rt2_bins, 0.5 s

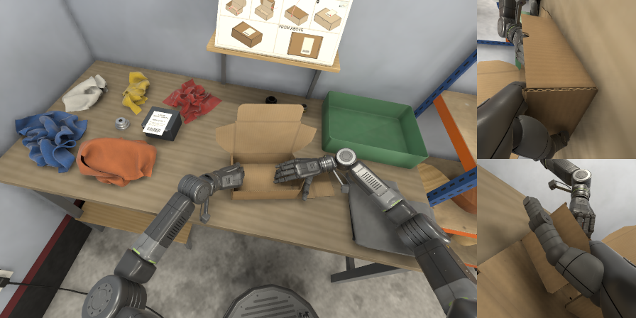R 575 -81 -10, 17 50 -85, -14 86 48, 14, tips 106 72 44, 22 106 124, 5 97 125, -13 87 121, -32 102 104. L 600 134 26, 67 -11 -74, 9 99 -7, 6, tips 18 -37 124, 21 -57 124, 3 -58 125, -12 -60 122, -27 -60 109. Base. Camera 211 214 734, 54 -14 -83, -16 -99 6

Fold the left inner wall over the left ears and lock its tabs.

0 128 128 128 128 128 128 223 128 128 128 128 128 128 128 128 128 128 128 128 128 128 128 128 127 126 134 128 129 255 128 128 128 128 128 128 128 128 128 128 128 128 128 128 128 128 128 128
